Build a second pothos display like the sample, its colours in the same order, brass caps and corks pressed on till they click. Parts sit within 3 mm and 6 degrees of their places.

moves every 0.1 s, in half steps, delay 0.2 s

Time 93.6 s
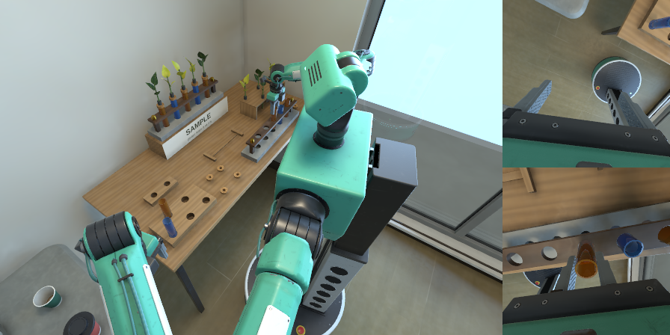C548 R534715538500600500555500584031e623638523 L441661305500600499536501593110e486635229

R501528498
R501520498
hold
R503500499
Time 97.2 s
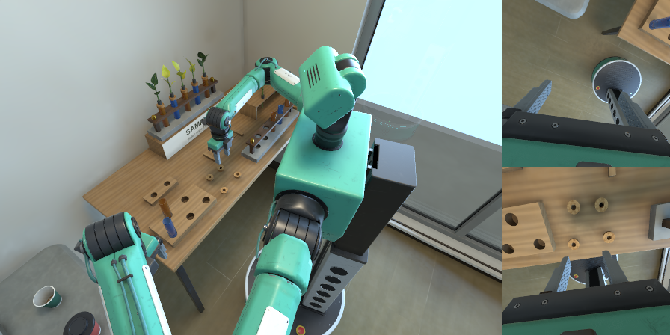C548 R468707441500600501555499584052e515647521 L440661304500600499536501593110e486635229

R435502406e409502423
R435502406
R436504407
R438506408
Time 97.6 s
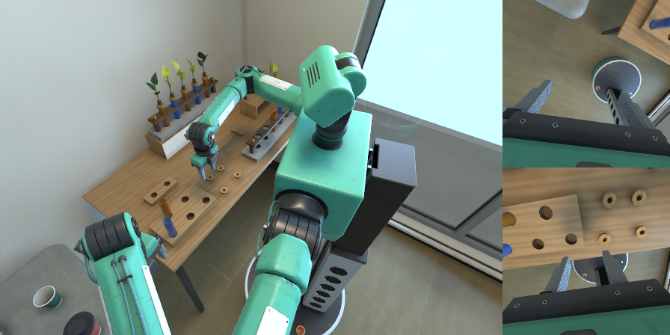C548 R454708421500600501555499584052e495648504 L440661304500600499536500593110e486635229

R435504408
R435504408
R435506408499500502500
R435508408
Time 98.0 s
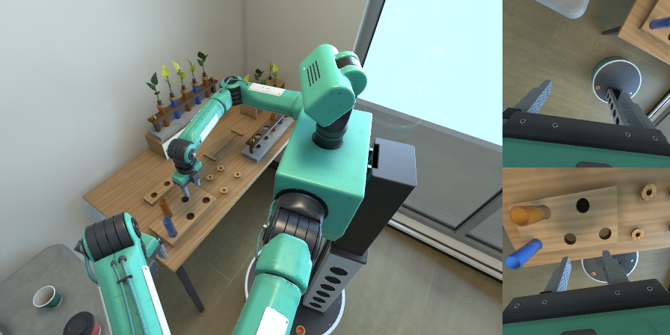C548 R440709400500600501555499584052e481649484 L440661304501600499536501593110e486635229

R436512414
R442514420499500502500
R453516436
R469516459
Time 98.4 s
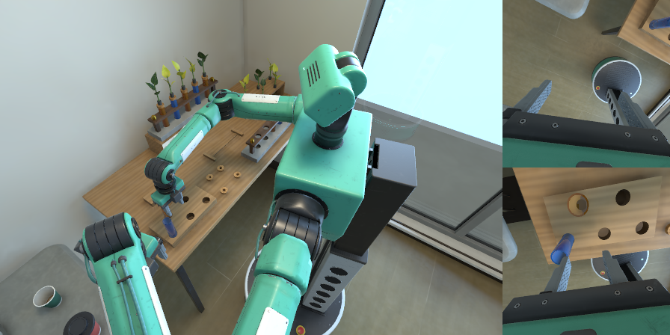C548 R427712381501600500555499583052e473651462 L440661304501600499536500593110e486635229

R483514482
R495506497
R501500503
hold
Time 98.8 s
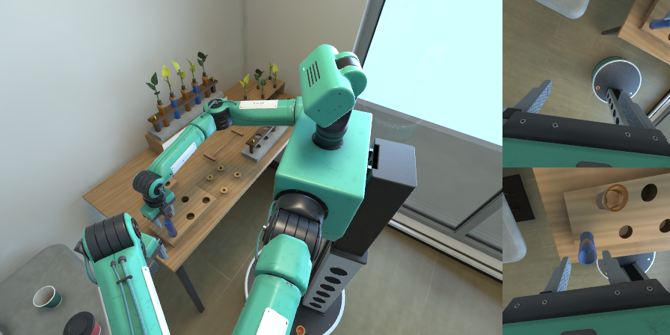C548 R423715375500600500555500583052e472652454 L440661304501600499536500593110e486635229

hold
hold
hold
R504498505
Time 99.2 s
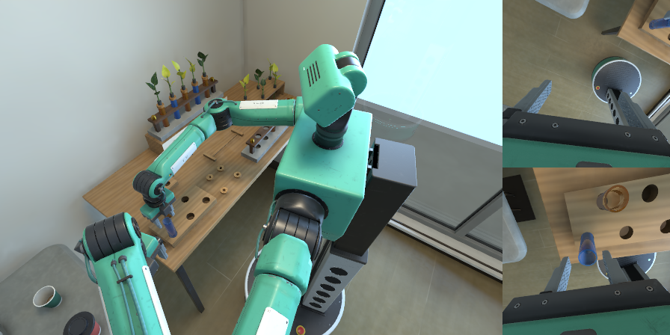C548 R423715375500600500555500583052e472652455 L440661304501600499536500593110e486635229

hold
hold
hold
R506508502
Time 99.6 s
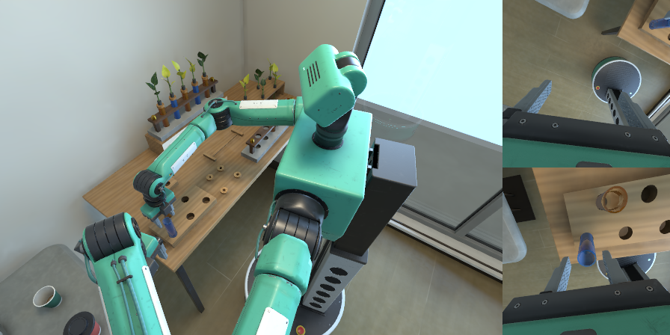C548 R423715375500600500555500583052e472652455 L441661304501600499536500593110e486635229

R506518502
R505526503
R503528502
R502524501
R503518499500500500460
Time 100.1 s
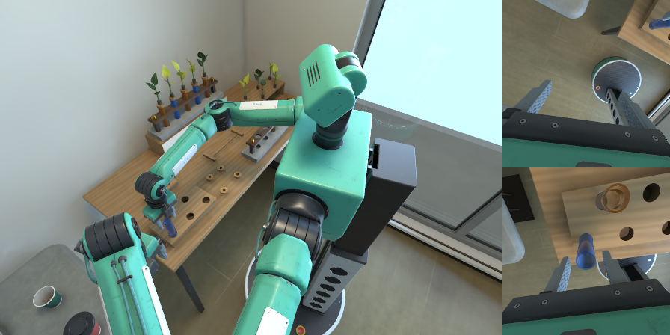C548 R423719376500600500555500583052e472655455 L440661304501600499536500593110e486635229

R502508501500500500460
R503502502500500500460
R503500502499500502490
R503500502499500502490
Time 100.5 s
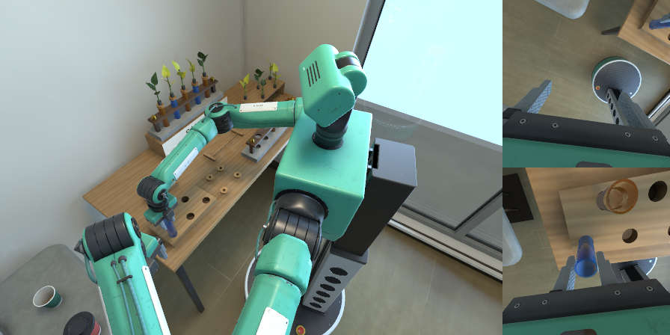C548 R423723375500600500555500584031e472656454 L440661304501600499536500593110e486635229

R502500501500502500490
hold
hold
hold
